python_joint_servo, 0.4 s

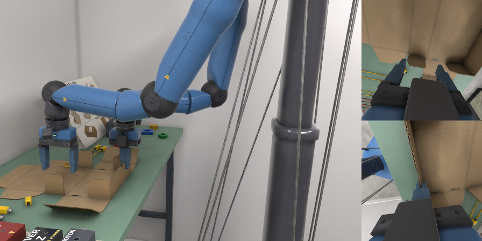R joints -30 4 91 0 -95 -61, 410 -27 57, 0 0 -100, 100 1 0, 3. L joints -11 22 72 1 -93 -78, 568 119 92, 3 -2 -100, -100 -2 -2, 80. Torso joints 824. Base. Camera 73 984 478, 14 -96 -24, -99 -15 3
right.servo_j([-0.518, 0.065, 1.596, 0.002, -1.659, -1.065])
right.gripper.move(0.003)
left.servo_j([-0.187, 0.391, 1.258, 0.015, -1.622, -1.362])
left.gripper.move(0.080)
torso.move(0.824)
base.move(0.000, 0.000, 0.000)

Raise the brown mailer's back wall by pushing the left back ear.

right.servo_j([-0.515, 0.068, 1.562, 0.006, -1.632, -1.060])
right.gripper.move(0.000)
left.servo_j([-0.168, 0.477, 0.992, 0.001, -1.467, -1.390])
